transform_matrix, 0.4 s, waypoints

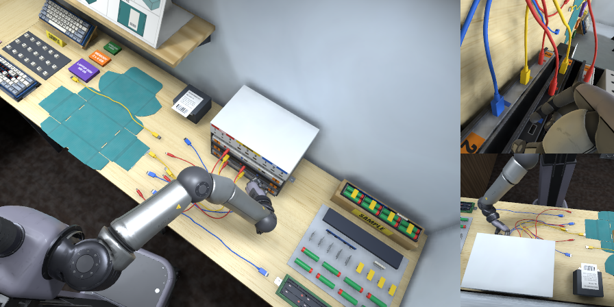R 523 -439 78, 76 -26 -60, 31 95 -2, 16, tips 13 19 104, 12 59 106, 5 36 62, -8 34 56. Base. Camera 81 -431 1130, 44 12 -89, 36 -93 5
matrix: -0.574 0.309 0.758 0.523 0.169 0.951 -0.259 -0.439 -0.801 -0.021 -0.598 0.078; gripper: 0.016; thumb: 0.013 0.019 0.104; index: 0.012 0.059 0.106; middle: 0.005 0.036 0.062; ring: -0.008 0.034 0.056
base: 0.000 0.000 0.000

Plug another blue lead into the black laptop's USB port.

matrix: -0.674 0.624 0.395 0.493 0.538 0.781 -0.317 -0.469 -0.506 -0.001 -0.863 0.042; gripper: 0.017; index: 0.012 0.060 0.106; middle: 0.006 0.036 0.062
